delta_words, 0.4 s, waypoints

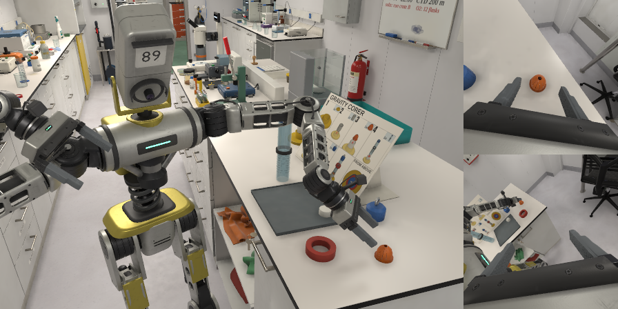R -303 361 695, 79 61 -6, -25 24 -94, 110. L 370 650 814, 72 64 -27, -36 0 -93, 76. Base. Camera 726, -1 45 90, 100 2 0

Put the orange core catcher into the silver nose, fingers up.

R right 0 L right 4 down 9 near 1 tipaway 0 B500500500
